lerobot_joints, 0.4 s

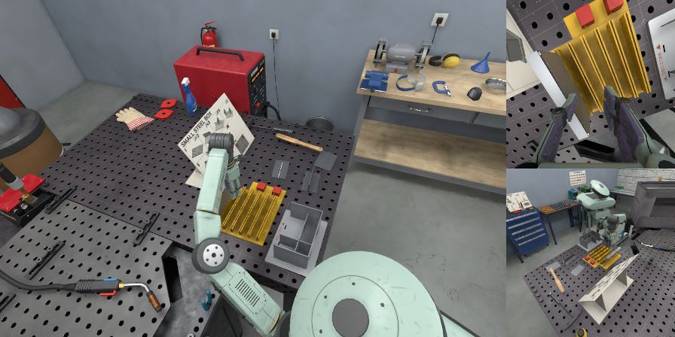R joints -13 123 84 63 62 109 38, 735 -231 154, -1 0 -100, -100 9 1, 44. Torso joints 604. Base. Camera 157 178 1001, 50 -47 -72, -73 -68 -7
{"j1.pos": -12.9, "j2.pos": 122.6, "j3.pos": 84.0, "j4.pos": 63.4, "j5.pos": 61.8, "j6.pos": 108.9, "j7.pos": 38.4, "grip.pos": 37, "t1.pos": 603.7, "forward.pos": 0.0, "left.pos": 0.0, "turn_left.pos": 0.0}

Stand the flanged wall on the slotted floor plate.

{"j1.pos": -5.6, "j2.pos": 121.8, "j3.pos": 91.4, "j4.pos": 46.8, "j5.pos": 64.9, "j6.pos": 110.2, "j7.pos": 25.4, "grip.pos": 37, "t1.pos": 603.7, "forward.pos": 0.0, "left.pos": 0.0, "turn_left.pos": 0.0}
